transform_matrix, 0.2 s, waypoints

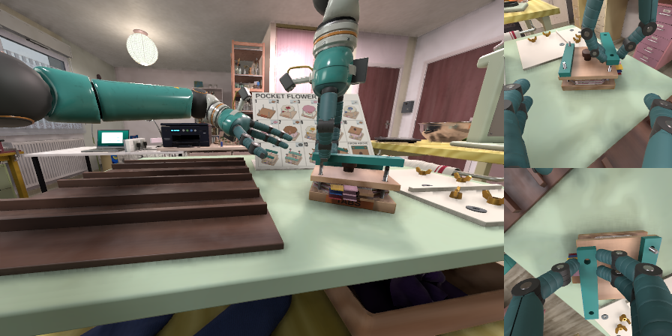R 483 -90 890, 0 -2 -100, 94 -35 1, 18, tips 0 -19 145, 12 17 146, -12 17 146. L 561 -9 888, -31 -85 -43, -93 37 -7, 126, tips 0 79 143, 12 -77 144, -12 -77 144. Base. Camera 184 9 925, 97 9 -23, 9 -100 0
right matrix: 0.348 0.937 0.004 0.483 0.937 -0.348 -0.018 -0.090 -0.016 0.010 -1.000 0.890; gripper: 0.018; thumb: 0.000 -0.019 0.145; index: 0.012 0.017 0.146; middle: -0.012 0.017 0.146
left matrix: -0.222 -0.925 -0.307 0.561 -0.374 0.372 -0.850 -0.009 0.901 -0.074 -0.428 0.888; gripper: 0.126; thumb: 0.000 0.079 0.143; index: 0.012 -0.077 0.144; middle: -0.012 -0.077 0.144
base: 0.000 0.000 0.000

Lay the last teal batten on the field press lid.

right matrix: 0.344 0.939 0.002 0.483 0.939 -0.344 -0.016 -0.090 -0.014 0.007 -1.000 0.884; gripper: 0.004; thumb: 0.000 -0.008 0.141; index: 0.012 0.009 0.143; middle: -0.012 0.010 0.144
left matrix: -0.222 -0.925 -0.307 0.561 -0.377 0.372 -0.848 -0.009 0.899 -0.072 -0.432 0.888; index: 0.012 -0.078 0.144; middle: -0.012 -0.078 0.144
